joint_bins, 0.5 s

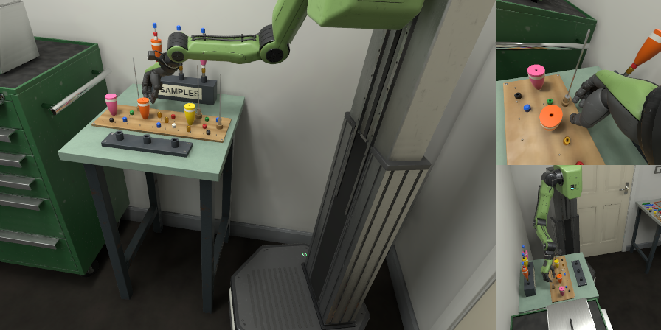R joints 6 25 84 -61 70, 522 -393 54, 22 16 -96, 49 -87 -4, 22, tips 15 28 124, 24 66 126, 6 65 125, -10 40 66. Torso joints 852. Base. Camera 360 676 548, -14 -80 -59, -99 13 7

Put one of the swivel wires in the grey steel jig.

141 128 104 139 135 59 128 128 128 128 128 128 128 128 128 128 128 128 128 128 128 128
